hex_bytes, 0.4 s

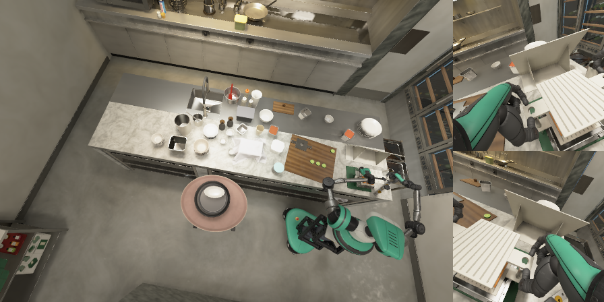R 1613 1691 425, -37 93 6, 16 0 99, 16, tips 17 25 107, 17 67 108, 6 45 63, -10 44 56, -22 42 51. L 1403 1686 458, 36 93 -5, -16 1 -99, 16, tips 18 -25 107, 18 -67 109, 6 -45 63, -10 -43 56, -22 -42 51. Base. Camera 1925, 5 93 37, 100 -5 0

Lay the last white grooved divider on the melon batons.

7977FE8F2800800800FD580080080080080080080080080080080080080080080079A7FC903800800800FDD800800800800800800800800800800800800800800800800800800
